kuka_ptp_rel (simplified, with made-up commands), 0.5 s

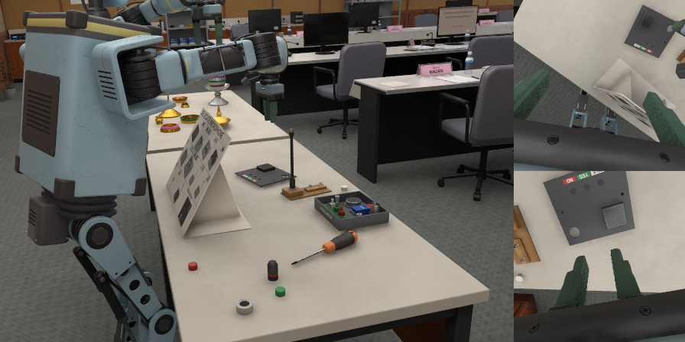R joints 110 17 -105 68 100 -80 -119, 573 -112 207, 0 0 -100, 21 98 0, 28. L joints 121 18 -73 77 -78 114 -116, 481 92 464, 0 0 -100, 0 -100 0, 110. Torso joints 492. Base. Camera -594 -1363 608, 62 71 -33, 74 -67 -4

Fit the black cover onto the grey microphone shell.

R: PTP_REL {A1 0.02, A2 -0.27, A3 -0.01, A4 -0.15, A5 0.00, A6 -0.08, A7 0.12}
L: PTP_REL {A1 -0.06, A2 0.36, A3 0.07, A4 0.28, A5 0.04, A6 -0.01, A7 -0.06}
SET_base({forward -2.7, left 14.8, turn_left 2.67})
